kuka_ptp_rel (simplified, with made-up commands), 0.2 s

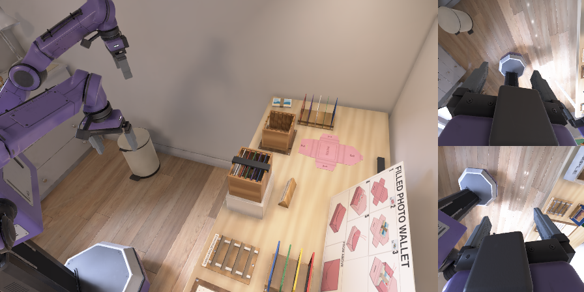R joints 165 26 35 97 3 -103 6, 445 -178 1163, 0 0 -100, 87 -50 0, 94. L joints 135 -7 18 24 48 -144 72, 584 131 1241, 0 0 -100, 0 -100 0, 94. Torso joints 703. Base. Camera 459 -845 1693, 31 64 -70, 85 -52 -9

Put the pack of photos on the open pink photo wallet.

R: PTP_REL {A1 0.16, A2 0.06, A3 0.00, A4 0.16, A5 0.01, A6 0.01, A7 0.05}
L: PTP_REL {A1 0.72, A2 0.14, A3 -0.22, A4 1.20, A5 -0.61, A6 1.17, A7 -0.88}
SET_base({forward 35.1, left 0.0, turn_left 0.00})
